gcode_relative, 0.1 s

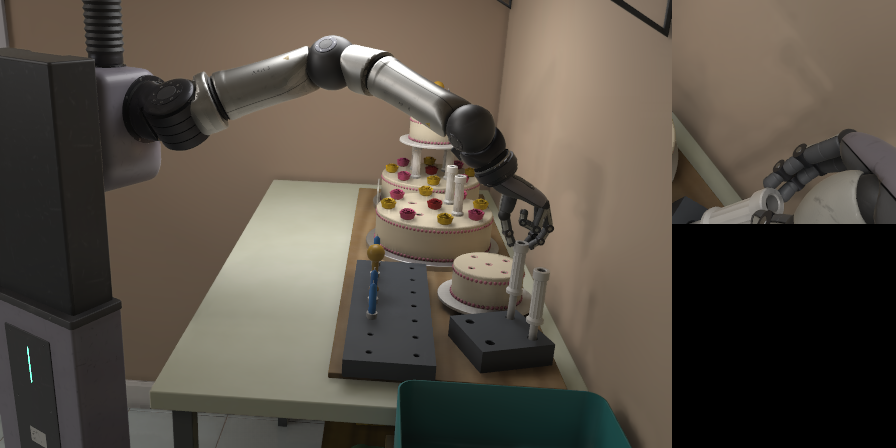R 221 -739 180, 0 0 -100, 55 -84 0, 16, tips 13 26 104, 20 54 105, 5 56 105, -8 34 48. Base. Camera -799 -1044 547, 80 51 -32, 54 -84 3

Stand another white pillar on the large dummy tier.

G91 G1 X7.0 Y8.7 Z17.1 A0.0 B0.0 C1.5 S0.5
